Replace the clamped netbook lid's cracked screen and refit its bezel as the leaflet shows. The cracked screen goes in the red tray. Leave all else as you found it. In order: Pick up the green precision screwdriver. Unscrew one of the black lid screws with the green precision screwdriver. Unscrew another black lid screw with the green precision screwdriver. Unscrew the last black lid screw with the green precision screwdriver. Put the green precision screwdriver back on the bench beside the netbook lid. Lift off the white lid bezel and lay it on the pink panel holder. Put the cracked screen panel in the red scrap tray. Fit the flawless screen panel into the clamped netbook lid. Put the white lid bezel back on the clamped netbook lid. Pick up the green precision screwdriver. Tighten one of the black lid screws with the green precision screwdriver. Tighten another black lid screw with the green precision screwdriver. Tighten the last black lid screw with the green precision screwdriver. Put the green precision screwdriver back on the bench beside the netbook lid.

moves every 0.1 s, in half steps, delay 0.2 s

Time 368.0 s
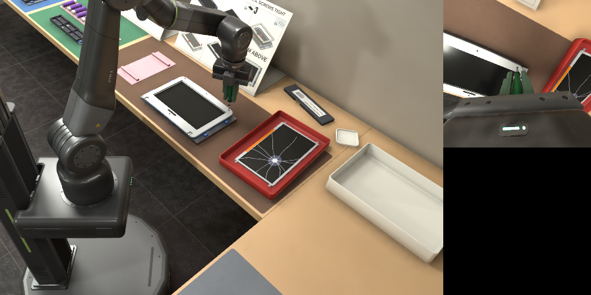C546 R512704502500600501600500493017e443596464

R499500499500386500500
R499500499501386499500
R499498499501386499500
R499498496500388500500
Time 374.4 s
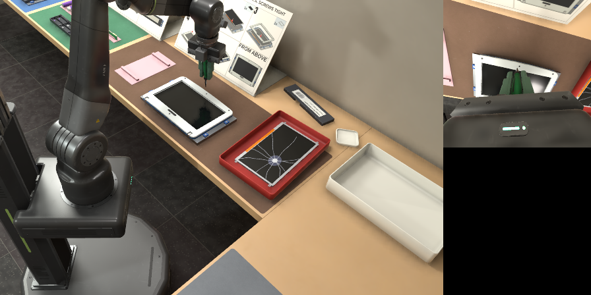C546 R491699524500600501597500474017e433594468

R474498522501388499500
R474496522500390500500
R475498521500390500500
R475498521500388500500
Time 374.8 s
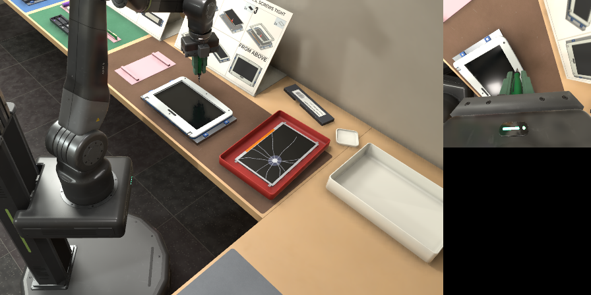C546 R485699530499600501582500557017e431594470

R475498521500388500500
R475498521501388499500
R475498521501388499500
R475496521500390500500
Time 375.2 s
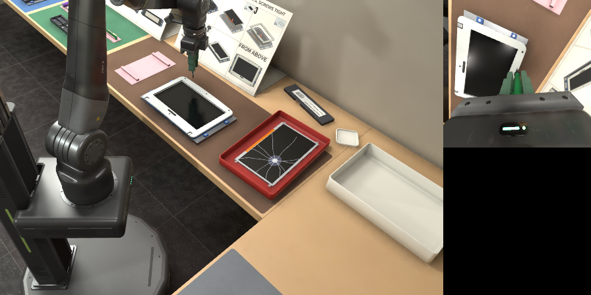C546 R480699535499600500510500599017e429595472

R478498521500394500500
R481502518501402501500
R484506512501428501500
R490510507500454500500
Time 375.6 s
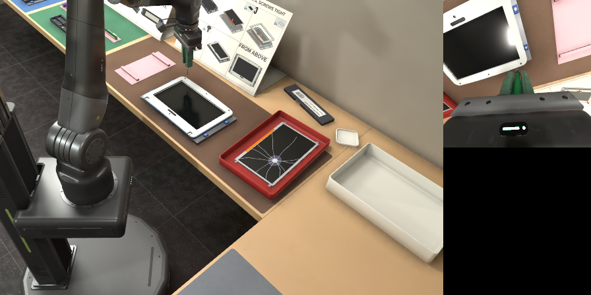C546 R475699540499600499435500576017e428595475

R494510503500476500500
R499508501
R500504497
hold
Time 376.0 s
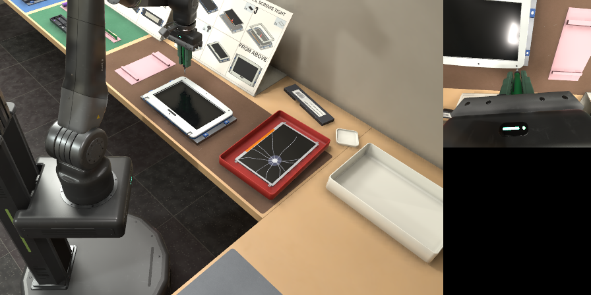C546 R473701541499600499420500559017e428596476

hold
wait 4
R501508499
R501516499
R501518499
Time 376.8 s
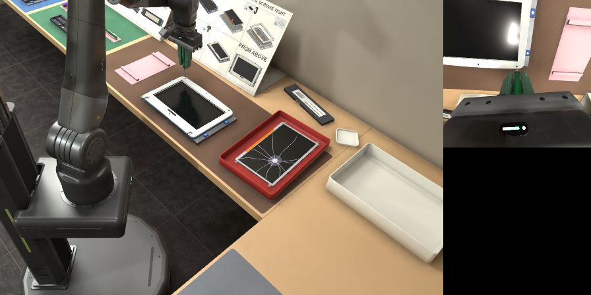C546 R474702541499600499420500560017e428596476

R500514497
R500510497
hold
hold
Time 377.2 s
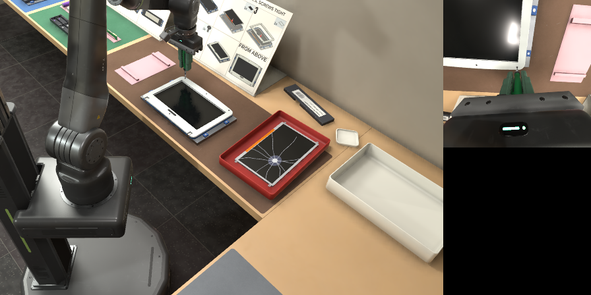C546 R474704541499600499420499560017e429597478

hold
hold
R499510499500550500500
R499510499500600500500
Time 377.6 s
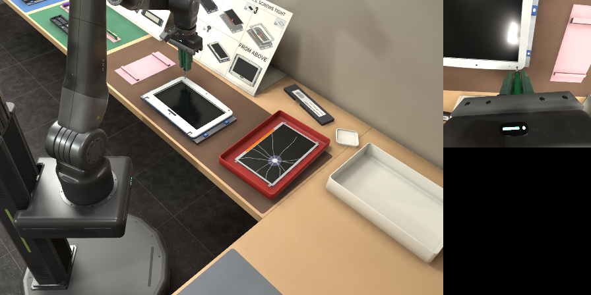C546 R474704541499600499420500560017e429597478

R499510499500616500500
R499510499500618500500
R499510499501618501500
R500510500501618501500
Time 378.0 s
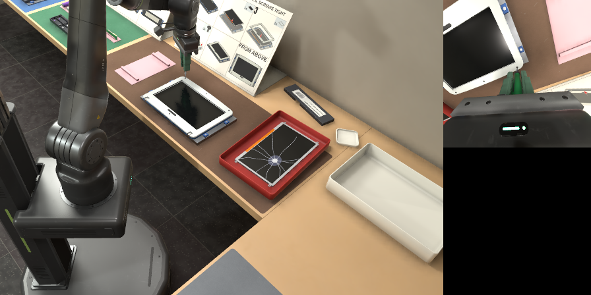C546 R474704541499600500478500598017e429597477

R499510501501618501500
R499510501501618501500
R499510501501616501500
R499510501501616501500
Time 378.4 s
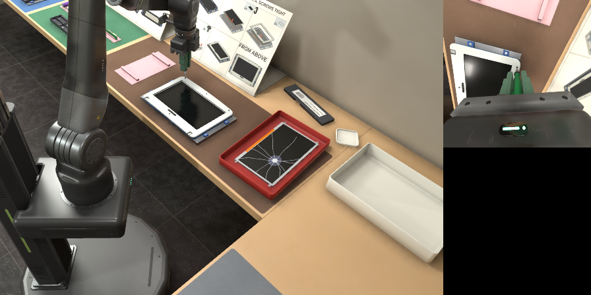C546 R474704541500600501554499584017e429596477

R499510501501618501500
R500510500501618501500
R500510500501618501500
R500510500503618500500
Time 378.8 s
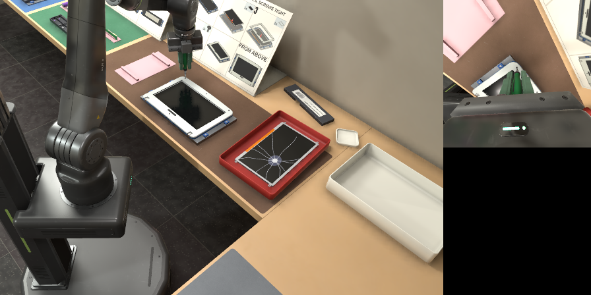C546 R474704541501600501600499500017e428596477

R500510500503618500500
R500510500503618500500
R501510501501618501500
R501510501501618501500
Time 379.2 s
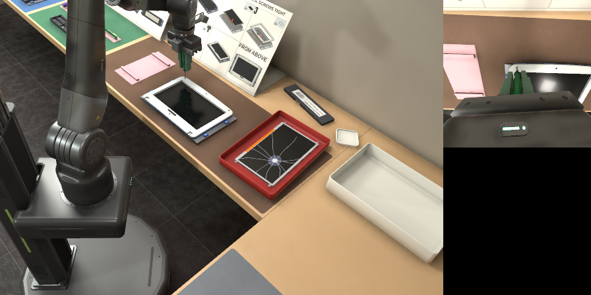C546 R474704541502600501571499429017e428596477

R501510501503618500500
R500510500501618499500
R500510500501618499500
R500510500503618500500
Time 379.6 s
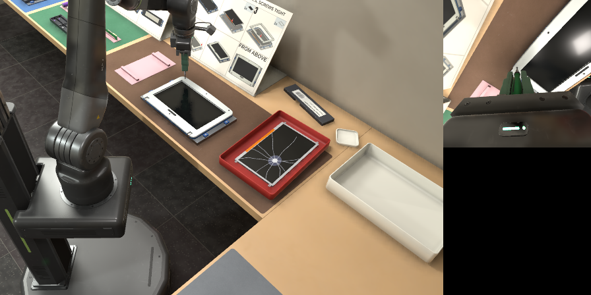C546 R474705541501600499478500403017e428597478

R500510500503618500500
R501510501501618501500
R501510501501616501500
R501510499501608499500
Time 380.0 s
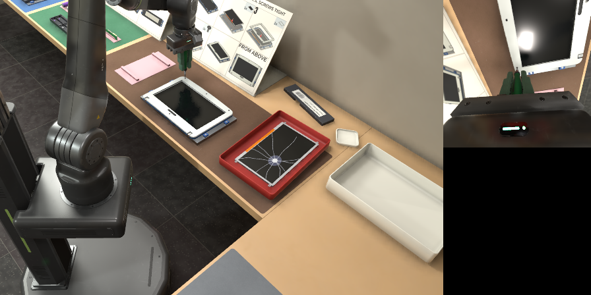C546 R474705541501600499415500447017e428597478

R501510499501568499500
R501510499500524500500
R500510500500506500500
hold
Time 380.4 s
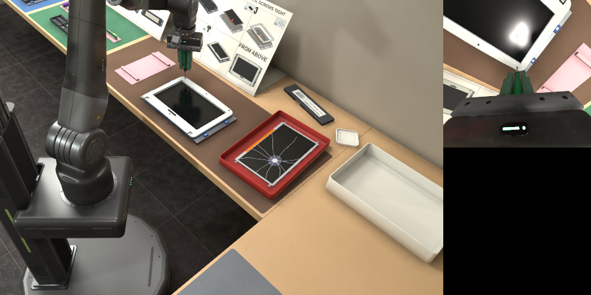C546 R474705541500600499402500518017e429597478

hold
R501502499500494500500
R501496499500482500500
R500494497501444499500
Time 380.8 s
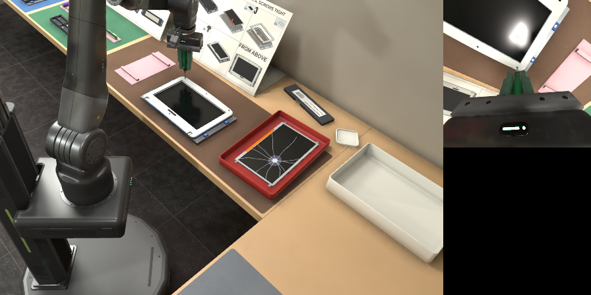C546 R474705541500600499402500518017e429597478

R499494496501406499500
R499498499500390500500
R500498500500386500500
R500498500500386500500
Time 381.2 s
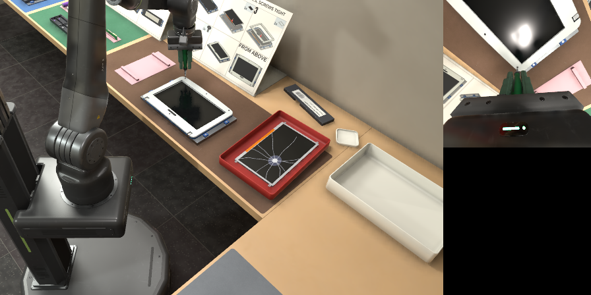C546 R474704541501600499406501467017e428596477

R500498497500388500500
R500500497500388500500
R499498499500386500500
R499498499500386500500
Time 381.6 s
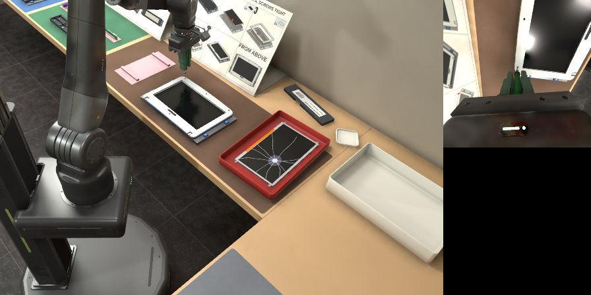C546 R474704541502600500465501406017e428596477

R499500499499386499500
R500500497499386499500
R500498497500388500500
R500498497500388500500
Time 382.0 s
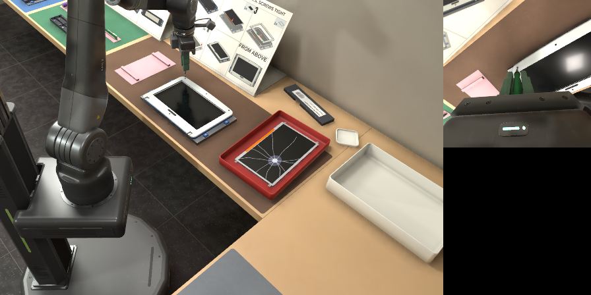C546 R474704541502600501550500414017e428596476

R499500499500386500500
R499500499500386500500
R499498499500386500500
R499498499500386500500
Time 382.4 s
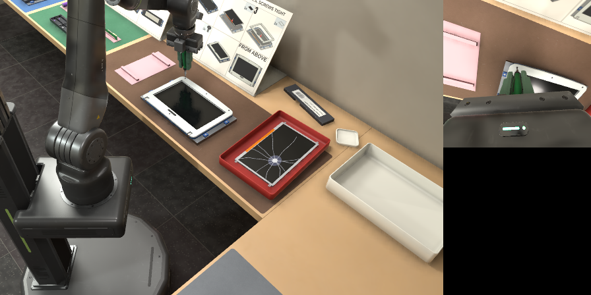C546 R474704541500600502596500472017e428596476

R501498499500386497500
R501498499501386499500
R499498499500386500500
R499500499500388500500
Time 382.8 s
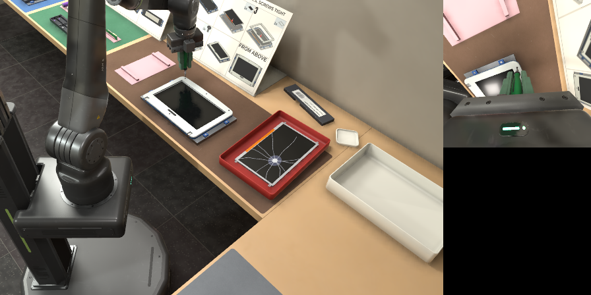C546 R474704541500600501583500556017e428596476

R500500497500388500500
R500498497501386499500
R500498497501386499500
R499498499500386500500
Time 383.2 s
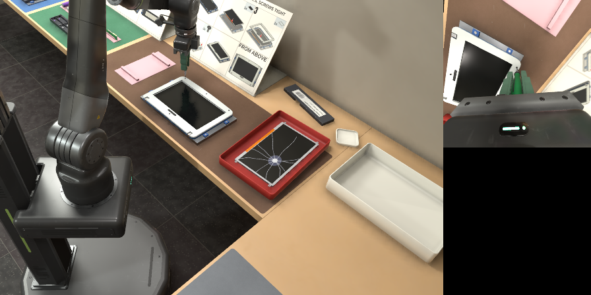C546 R474704541499600500510500600017e429596477

R500500500500392500500
R500508497500428500500
R500514497500466500500
R500510497500486500500
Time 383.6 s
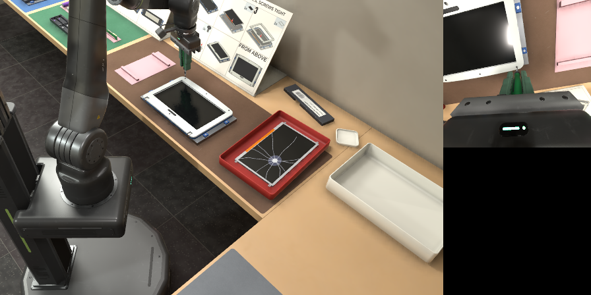C546 R474704541499600499426500568017e429597478

hold
hold
hold
hold
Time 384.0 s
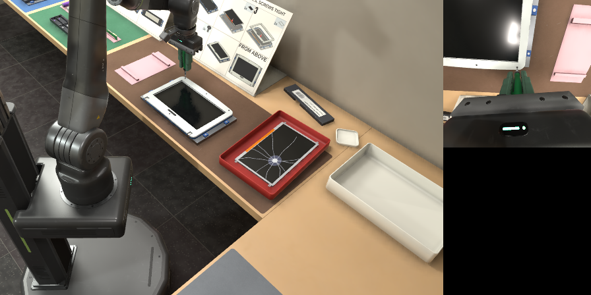C546 R474705541499600499420500560017e429597478

R499510499500552500500
R499510499500602500500
R499510499500616500500
R499510499501618501500
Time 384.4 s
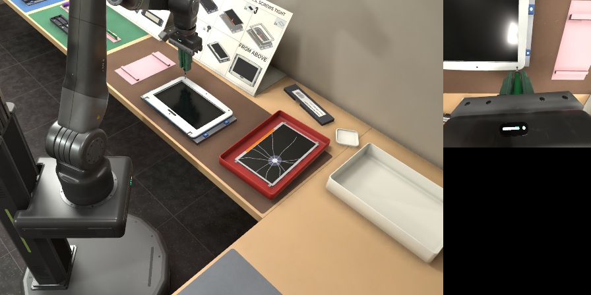C546 R474705541499600500430500571017e429597478

R499510499501620501500
R500510500501620501500
R500510500501618501500
R500510500501618501500
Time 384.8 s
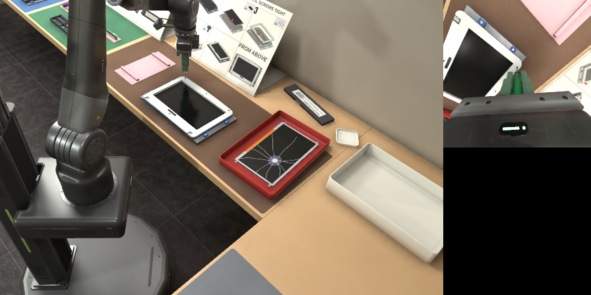C546 R474705541500600501523499597017e429596477

R499510501501618501500
R499510501501620501500
R499510501501620501500
R500510500501618501500
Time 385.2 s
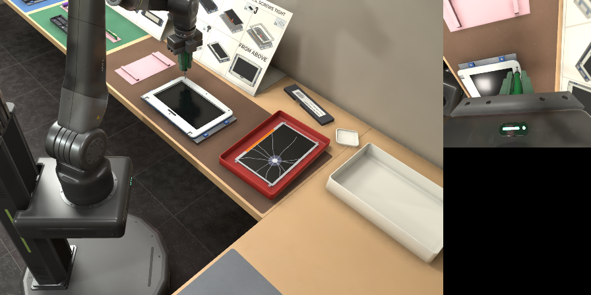C546 R474705541500600501584499554017e428596477

R500510500501618501500
R500510500503620500500
R500510500503620500500
R501510501503618500500
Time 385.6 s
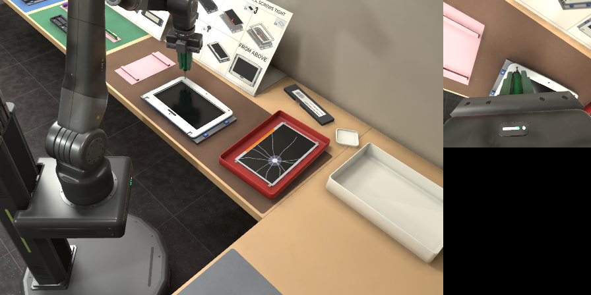C546 R474705541501600501590499457017e428596477

R501510501501618501500
R501510501501620501500
R500510500503620500500
R500510500503618500500
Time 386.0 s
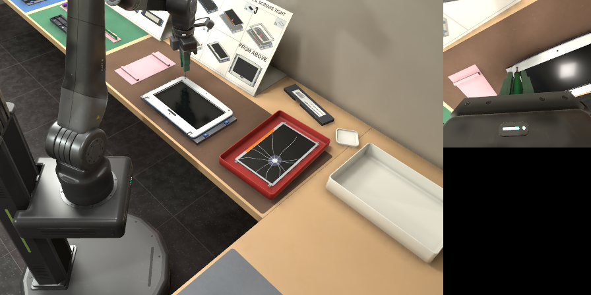C546 R474705541501600500523499403017e428597477

R500510500503618500500
R500510500501620501500
R500510500501620501500
R501510499501618501500
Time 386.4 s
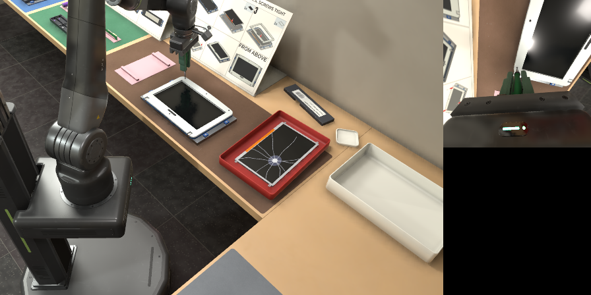C546 R474705541501600499438500421017e428597478

R501510499501618499500
R500510500501612499500
R500510500500570500500
hold
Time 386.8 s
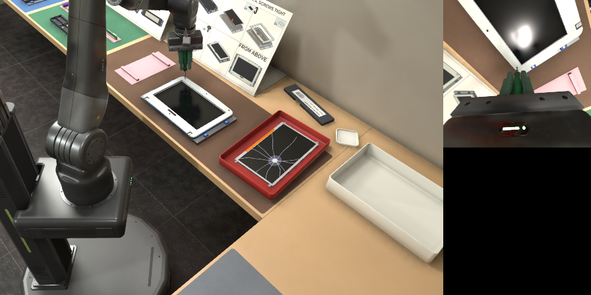C546 R474705541500600499400500498017e428597478

R501510499500506500500
hold
hold
hold
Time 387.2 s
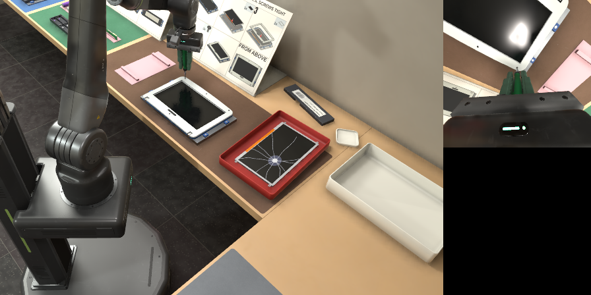C546 R474705541500600498402500518017e429597478

hold
R501508499
R501502499501496499500
R501496499501482499500
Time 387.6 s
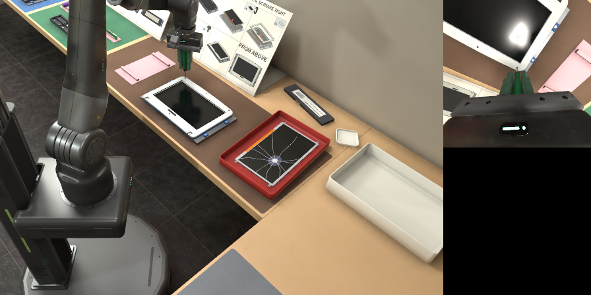C546 R474705541500600498402500518017e429597478

R501494499500444500500
R500494497500408500500
R500498497500392500500
R499498499500386500500
